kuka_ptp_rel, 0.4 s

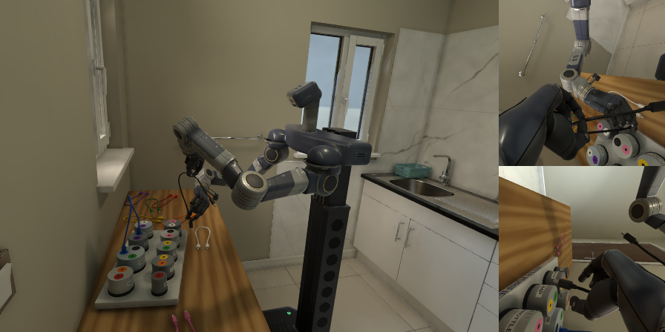R joints 48 45 -72 97 91 -54 -103, 514 -20 992, 66 45 -61, -41 89 21, 15, tips 15 26 124, 16 69 125, 6 44 74, -10 40 66, -22 39 59. L joints 14 93 -57 61 110 -97 -75, 510 -10 1170, 21 -15 -97, 58 82 0, 0, tips 18 -40 107, 19 -53 109, 7 -45 63, -10 -43 56, -22 -42 51. Torso joints 599. Base. Camera 604 1044 1504, -28 -92 -26, -96 28 6

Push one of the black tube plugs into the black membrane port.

R: PTP_REL {A1 -0.07, A2 0.04, A3 0.03, A4 -0.01, A5 -0.02, A6 0.02, A7 0.07}
R: GRIP(8.6)
R: SET_thumb({thumb_x -0.3, thumb_y 3.5, thumb_z 0.0})
R: SET_index({index_x -0.2, index_y -5.4, index_z 0.1})
L: GRIP(0.5)
